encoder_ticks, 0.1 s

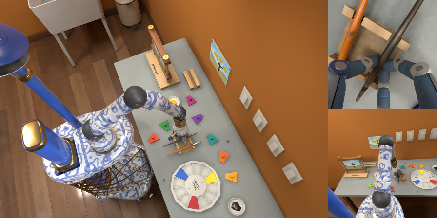R joints 9 42 1 110 -26 31 -76, 478 -118 827, -5 -21 -98, 1 98 -21, 5, tips 0 -15 146, 5 6 142, -5 6 142. Torso joints 555. Base. Camera 310 -584 2285, 9 42 -90, 93 -36 -8
2155,2524,2058,3304,1758,2402,1188,5,0,-15,146,5,6,142,-5,6,142,555,0,0,2048

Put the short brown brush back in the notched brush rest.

2155,2524,2058,3304,1758,2402,1187,0,0,1,138,-8,-4,133,8,-4,133,555,0,0,2048
